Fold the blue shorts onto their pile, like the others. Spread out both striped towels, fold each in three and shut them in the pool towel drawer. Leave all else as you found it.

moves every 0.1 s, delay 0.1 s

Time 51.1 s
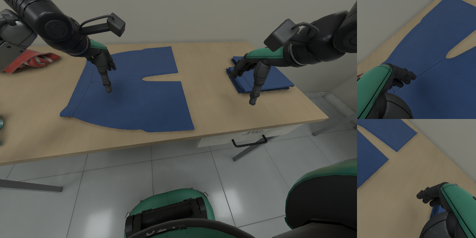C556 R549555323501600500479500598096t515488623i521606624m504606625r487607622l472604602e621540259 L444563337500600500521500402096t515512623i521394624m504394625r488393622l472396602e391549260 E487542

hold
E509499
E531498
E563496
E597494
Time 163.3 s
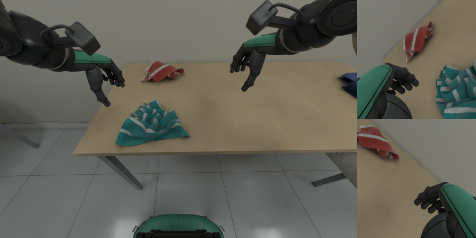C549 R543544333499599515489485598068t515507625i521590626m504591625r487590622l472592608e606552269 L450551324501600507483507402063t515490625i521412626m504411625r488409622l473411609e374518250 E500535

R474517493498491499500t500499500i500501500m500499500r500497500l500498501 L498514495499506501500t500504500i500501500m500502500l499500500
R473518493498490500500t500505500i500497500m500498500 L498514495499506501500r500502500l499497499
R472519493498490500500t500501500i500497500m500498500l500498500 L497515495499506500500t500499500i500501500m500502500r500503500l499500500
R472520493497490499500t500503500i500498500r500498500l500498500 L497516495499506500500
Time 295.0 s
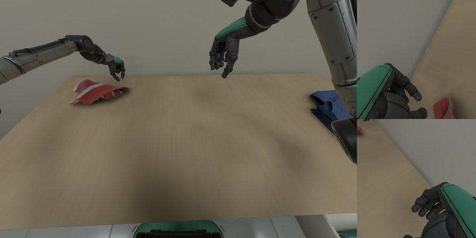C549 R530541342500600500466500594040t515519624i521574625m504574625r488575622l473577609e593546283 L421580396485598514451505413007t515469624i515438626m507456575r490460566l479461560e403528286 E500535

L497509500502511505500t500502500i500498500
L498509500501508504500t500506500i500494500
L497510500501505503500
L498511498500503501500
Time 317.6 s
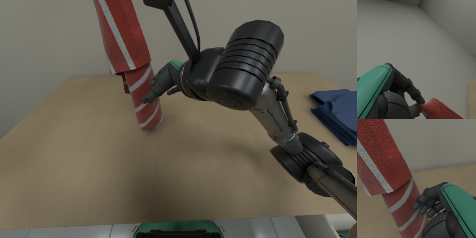C549 R480542315427567516521500598049t514515624i521579625m504579625r488580622l472581610e573568283 L466461335560570538429568485000t508457622i519450624m507455563r490457556l478458551e390508271 E500535

R489500512
R488500512
R489500512
R489500511e494495505
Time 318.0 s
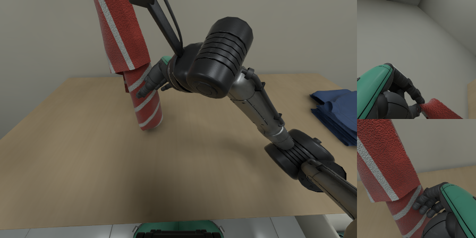C549 R475542321427567515521501598049t514515624i521579625m504579625r488580622l472581610e568567285 L466461335560570538429568485000t508457622i519450624m507455563r490457556l478458551e390508271 E500535

R490500511
R492500509
R494499507
hold
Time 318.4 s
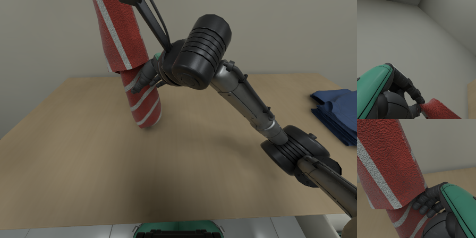C549 R472542325427567515521500598049t514515624i521579625m504579625r488580622l472581610e567565286 L466461335560570538429568485000t508457622i519450624m507455563r490457556l478458551e390508271 E500535

R499500501
hold
hold
hold
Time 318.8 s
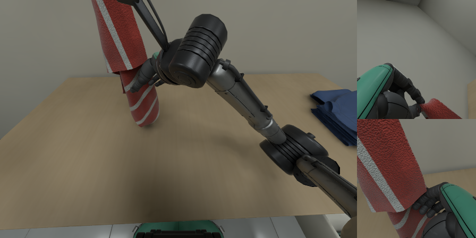C549 R471542326427567516521500598049t514515624i521579625m504579625r488580622l472581610e566565287 L466461335560570538429569485000t508457622i519450624m507455563r490457556l478458551e390508271 E500535

hold
hold
hold
hold
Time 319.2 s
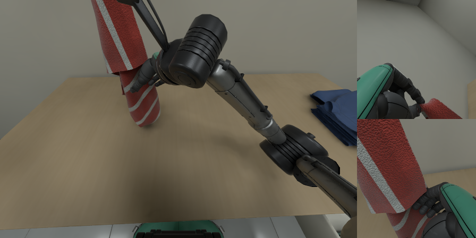C549 R471542326427567516521500598049t514515624i521579625m504579625r488580622l472581610e566565286 L466461335560570538429569485000t508457622i519450624m507455563r490457556l478458551e390508271 E500535

hold
hold
hold
hold
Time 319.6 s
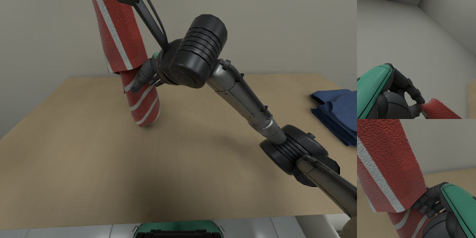C549 R471542326427567516521500598049t514515624i521579625m504579625r488580622l472581610e566565286 L466461335560570538429569485000t508457622i519450624m507455563r490457556l478458551e390508271 E500535

hold
hold
hold
hold
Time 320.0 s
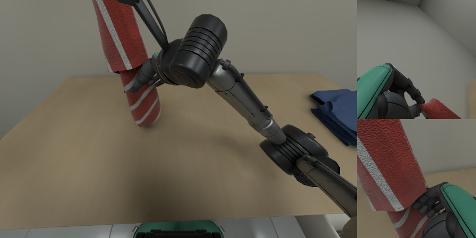C549 R471542326427567516521500598049t514515624i521579625m504579625r488580622l472581610e566565286 L466461335560570538429569485000t508457622i519450624m507455563r490457556l478458551e390508271 E500535

hold
hold
hold
hold
hold
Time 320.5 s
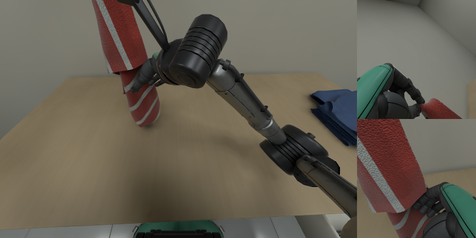C549 R471542326427567516521500598049t514515624i521579625m504579625r488580622l472581610e566565286 L466461335560570538429569485000t508457622i519450624m507455563r490457556l478458551e390508271 E500535

hold
hold
hold
hold
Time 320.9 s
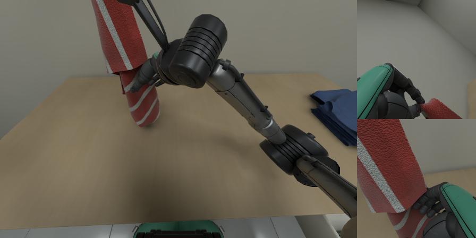C549 R471542326427567516521500598049t514515624i521579625m504579625r488580622l472581610e566565286 L466461335560570538429569485000t508457622i519450624m507455563r490457556l478458551e390508271 E500535

hold
hold
hold
hold
hold
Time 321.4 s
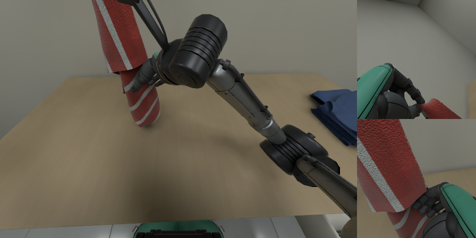C549 R471542326427567516521500598049t514515624i521579625m504579625r488580622l472581610e566565286 L466461335560570538429569485000t508457622i519450624m507455563r490457556l478458551e390508271 E500535

hold
R501496500500498500500
R502491500501496500500
R502487501501495501500
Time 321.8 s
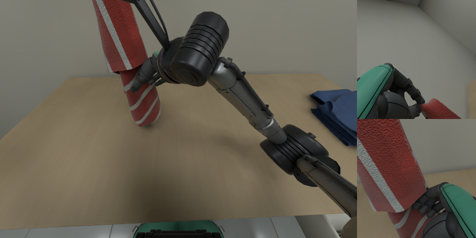C549 R471540326427567514519500598049t514515624i521579625m504579625r488580622l472581610e566565287 L466461335560570538429569485000t508457622i519450624m507455563r490457556l478458551e390508271 E500535

R502486501500494501500
R502484501500492501500
R502482501500492501500
R503482501500492501500
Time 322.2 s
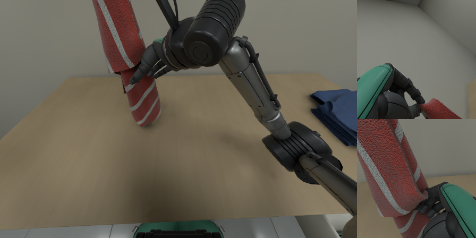C549 R472534326425566506508500600049t514515624i521579625m504579625r488580622l472581610e567562288 L466461335560570538429569485000t508457622i519450624m507455563r490457556l478458551e390508271 E500535

R503482501500491501500
R503484501500492501500
R502485500500493501500
R501487501500494501500
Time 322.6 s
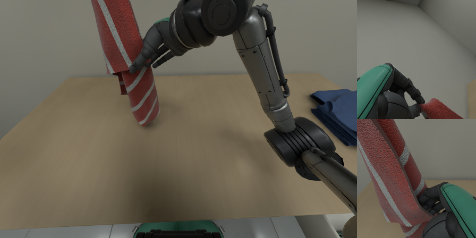C549 R473527326424565497497501600049t514515624i521579625m504579625r488580622l472581610e567560289 L466461335560570538429569485000t508457622i519450624m507455563r490457556l478458551e390508271 E500535

R501489501501495501500
R501494500
hold
hold
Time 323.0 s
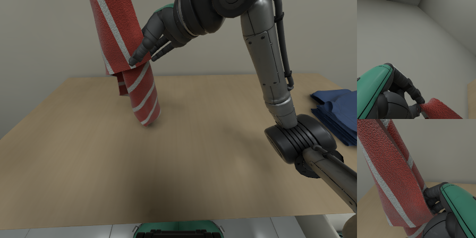C549 R473524326424564494492500600049t514515624i521579625m504579625r488580622l472581610e567559290 L466461335560570538429569485000t508457622i519450624m507455563r490457556l478458551e390508271 E500535

hold
hold
hold
hold
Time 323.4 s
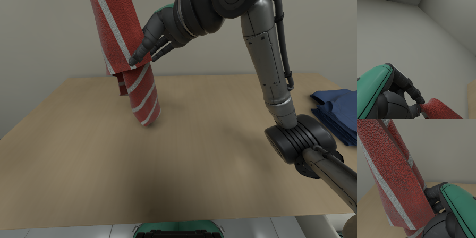C549 R473524326423564494492500600049t514515624i521579625m504579625r488580622l472581610e567559290 L466461335560570538429569485000t508457622i519450624m507455563r490457556l478458551e390508271 E500535

hold
hold
hold
hold
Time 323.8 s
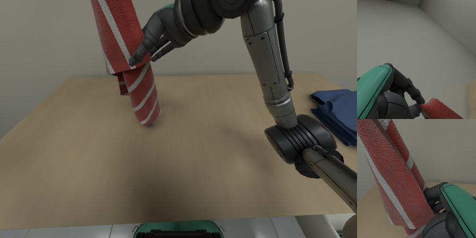C549 R473524326423564494492500600049t514515624i521579625m504579625r488580622l472581610e567559290 L466461335560570538429569485000t508457622i519450624m507455563r490457556l478458551e390508271 E500535

hold
hold
hold
hold
R500500500500499500500t501502500i500498500m500498500r500498500l500499500
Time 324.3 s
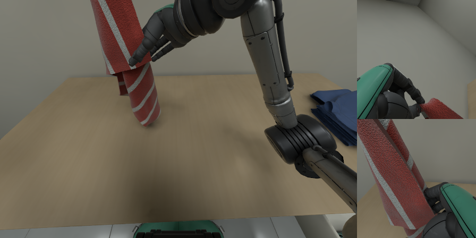C549 R473524326423564494492500600049t514515624i521579625m504579625r488580622l472581610e567559290 L466461335560570538429569485000t508457622i519450624m507455563r490457556l478458551e390508271 E500535

R501500500500498500500t501504500m500499500r500494500l500494500
R501500501500497500500t501510499i500496499m500498499
R501500501500497500500t500504500i500496500m500496500l500498500
R501501501500496500500t500503500i500496500m500495500r500496500l500496500
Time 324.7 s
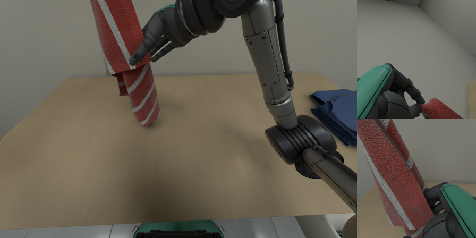C549 R474524326424564492490500599043t515519624i521576625m504578625r488575622l472576610e567559289 L466461335560570538429569485000t508457622i519450624m507455563r490457556l478458551e390508271 E500535

R502501501500496500500t499502501i500496501r500495500
R502500501500497500500i500496500m500495500r500495500
R501500500500497500500t500504500i500495500m500495500r500495500l500496500
R501500500500497500500t500505500i500495500m500495500r500495500l500496500
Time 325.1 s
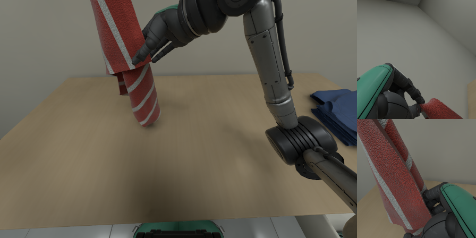C549 R474525327424564488484500599034t515523625i521571625m504572625r488570622l473573610e567560289 L466461335560570538429569485000t508457622i519450624m507455563r490457556l478458551e390508271 E500535

R501501500500497500500t500505500i500495500m500495500r500495500l500495500
R501501501500497500500t500505500i500495500m500495500r500495500l500495500
Rt500505500i500495500m500495500r500495500l500494500
R501500500500499500500t500505500i500495500m500495500r500496500l500494500
